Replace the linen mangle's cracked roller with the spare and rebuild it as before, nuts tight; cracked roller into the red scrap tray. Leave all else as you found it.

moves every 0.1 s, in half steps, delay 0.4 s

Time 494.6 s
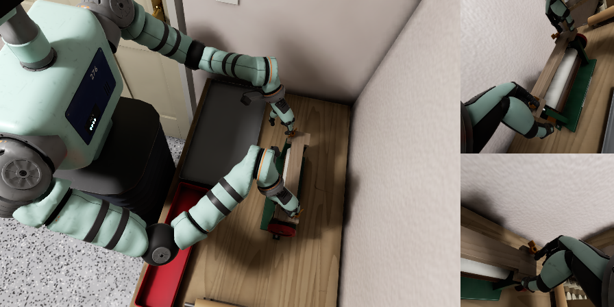C564 R540706310500600499577500437024t513514605i513564605m505537562e462677281 L542707374500600500422500563024t513486605i512435605m505464562e473691434

R510496546 L510496546
R486494543 L486494543
R465494533 L465494533
R454498510e483524488 L456496512
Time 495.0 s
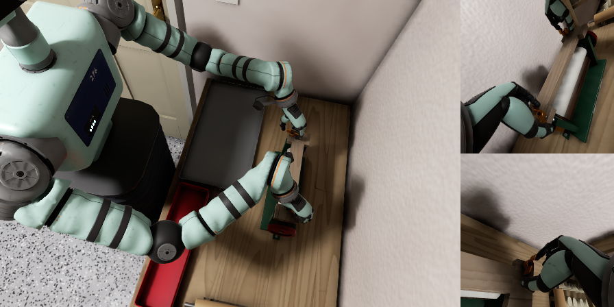C564 R549706309499600500577500437024t513514605i513564605m505537562e467671285 L551707373499600500423499563024t513486605i513436606m505464562e479687430

R454498489e478524474 L454496486
R467498468 L465498467
R484498454 L484498454
R507498455 L508496456e515498461
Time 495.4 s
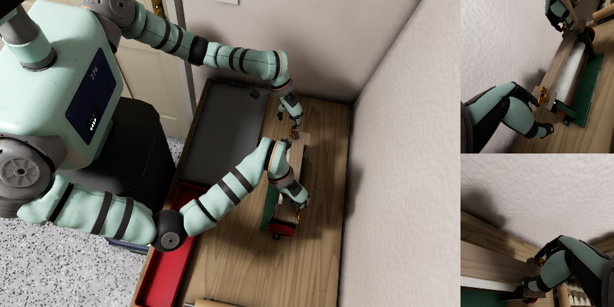C564 R544706317500600499577499437024t513514605i513564605m505537562e466675286 L546706380500600500423500563025t513486605i513435605m505464562e474689436

R529498467 L529496467
R540498487 L540496487
R541496511 L541496511
R525496529 L526496530
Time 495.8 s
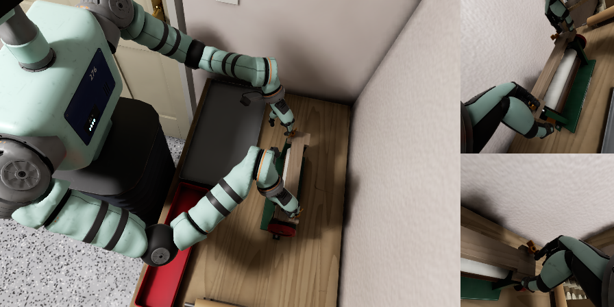C564 R540706308500600500577500437024t513514605i513564605m505537562e462677280 L543706372500600500423500563024t513486605i513435605m505464562e474690432

R505496540 L503496541
R494494531 L494496531
R493494513 L495496513
hold
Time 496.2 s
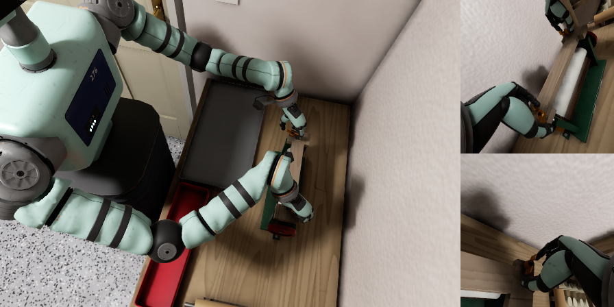C564 R549706309499600499577500437024t513514605i513564605m505537562e467671284 L551706373499600500423499563024t513486605i513435605m505464562e478687430

hold
hold
hold
R481498515 L481498515
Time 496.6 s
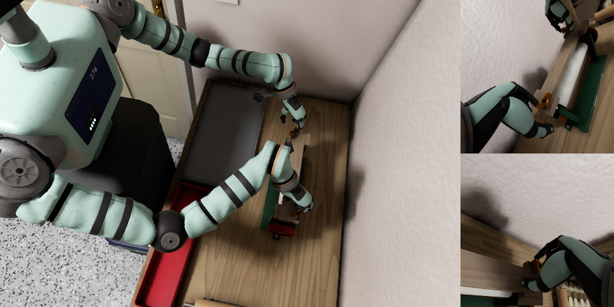C564 R548706314500600499577500437024t513514605i513564605m505537562e468671287 L551706377500600500423500563024t513486605i513435605m505464562e477687433

R465500525 L465500525
R457498507e483522485 L457498507
R457496483 L457496483
R473498463 L473496463
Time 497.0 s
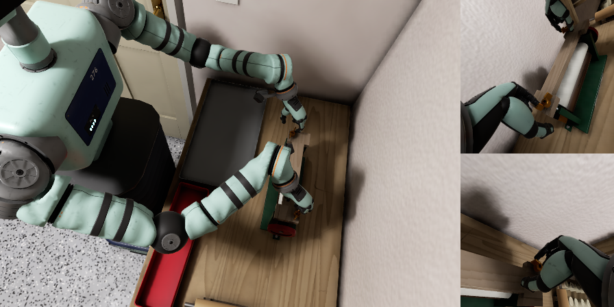C564 R547706314500600499577500437024t513514605i513564605m505537562e467673287 L549707378500600500423500563025t513486605i513435605m505464562e476688434

R494498453 L494496453
R518498458 L518496458
R535498473 L535498473
R541496497 L541496497
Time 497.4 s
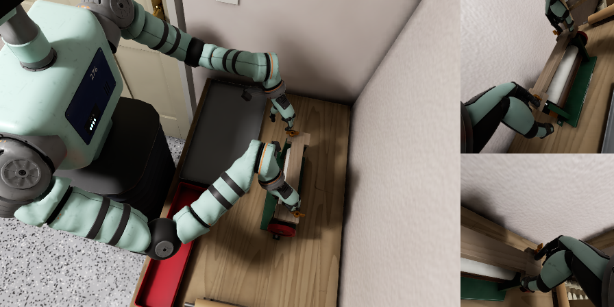C564 R540706314500600500577499437024t513514605i513564605m505537562e464677284 L542707378500600500423500563025t513486605i513435605m505464562e473691436

R538494519 L538496519
R522494537 L522496537
R500494547 L502494545
R476496539 L478496540
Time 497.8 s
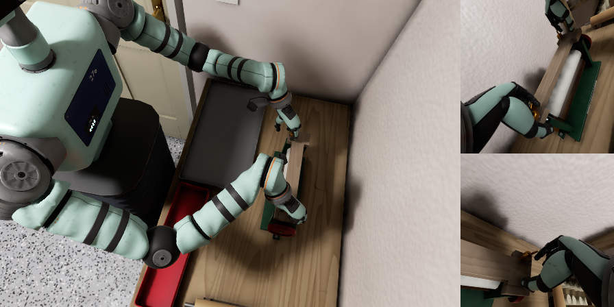C564 R546707306499600500577500437024t513514605i513564605m505537562e465673281 L548707370500600500423499563025t513486605i513435605m505464562e478688429

R461496526e489518500 L461496526
R455496502 L455496502
R457496480 L457496480e482518495
R473498463 L473496463
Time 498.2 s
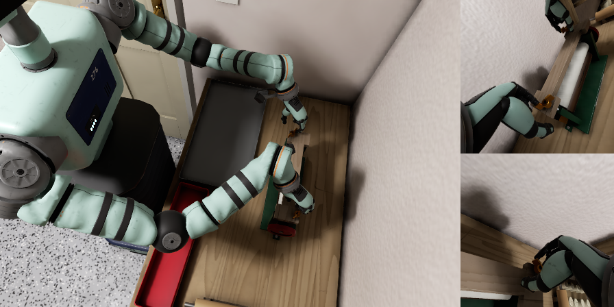C564 R547706315500600499577500436024t513514605i513564605m505537562e467672288 L550707379500600500423500563025t513486605i513435605m505464562e477687435

R493498455 L494496453
R517498459 L517498459
R535498473 L535498473
R541496497 L541496497
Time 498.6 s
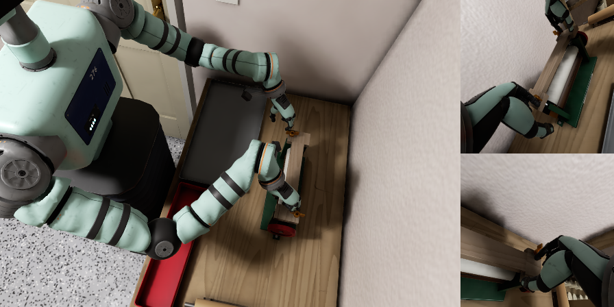C564 R539706312500600500577499437024t513514605i513564605m505537562e463678282 L542706376500600500423500563025t513486605i513435605m505464562e473691435

R536496518 L538496519
R518496533 L517496536
R498494541 L496496540
R492494527 L491496525
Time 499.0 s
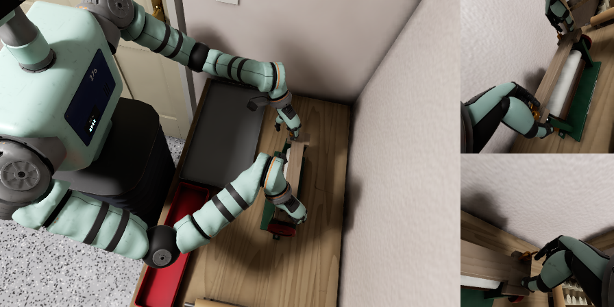C564 R546706307499600500577500437024t513514605i513564605m505537562e465673282 L548706370500600500423499563025t513486605i513435605m505464562e478688429

L496496507
R497498497
hold
hold
